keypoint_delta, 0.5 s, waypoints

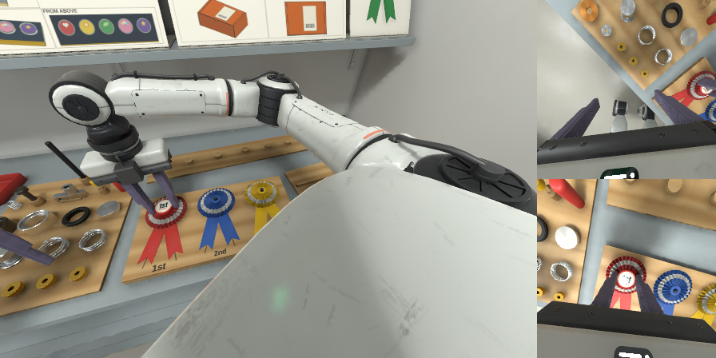R -262 363 264, 0 100 0, 93 0 37, 43. L -377 284 41, 0 100 0, 35 0 94, 128. Base. Head -52 46. Camera 416, 0 72 70, 100 0 0

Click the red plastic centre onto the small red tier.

R500503500489499496511499504 L500500500 B500500500 E500500
